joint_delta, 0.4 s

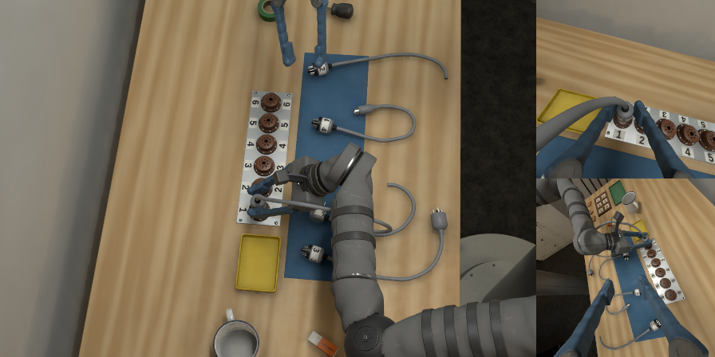R joints 89 14 -69 39 -114 129 -106, 641 -68 287, -30 55 -78, 95 11 -28, 45. L joints 67 29 -88 98 53 -105 129, 661 163 66, 69 28 -67, 37 -93 0, 30. Camera 378 610 1498, 18 -33 -93, -93 -37 -5

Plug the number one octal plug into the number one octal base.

L505475496470527467480470
